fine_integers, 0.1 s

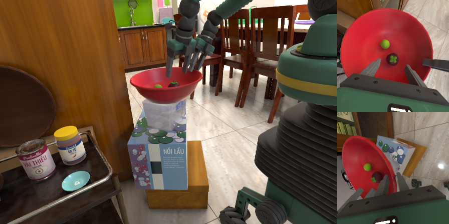R 624 110 666, 0 50 -87, -2 -87 -50, 28. L 576 241 695, 34 3 -94, 8 -100 0, 81. Base. Camera -120 704 920, 77 -45 -45, -53 -84 -7
62383,10968,66614,-26178,226,-8,2770,57601,24090,69480,-30770,-1309,-5437,8132,0,0,0

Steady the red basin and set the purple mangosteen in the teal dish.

62461,11666,65440,-26190,229,15,2770,57592,24088,69487,-30769,-1309,-5434,8132,6,16,0
